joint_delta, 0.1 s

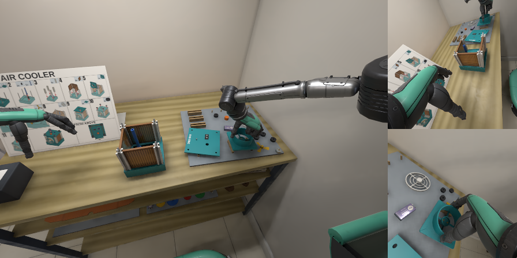R joints 101 45 -122 92 72 -93 145, 486 -334 86, 0 0 -100, -12 -99 0, 78, tips 16 -1 125, 24 93 128, 6 90 125, -10 41 59, -21 40 53. L joints 48 63 -35 87 100 -77 -35, 501 322 192, -13 -11 -98, -64 77 0, 96, tips 15 12 123, 21 -106 124, 4 -106 125, -13 -107 122, -28 -104 102. Torso joints 311. Base. Head -14 41. Camera 108 -20 550, 69 -18 -70, -23 -97 1

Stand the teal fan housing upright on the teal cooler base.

R500499501500501498500485t499519501i500498500m500483497r500501499l500501499 B500500500 E501500
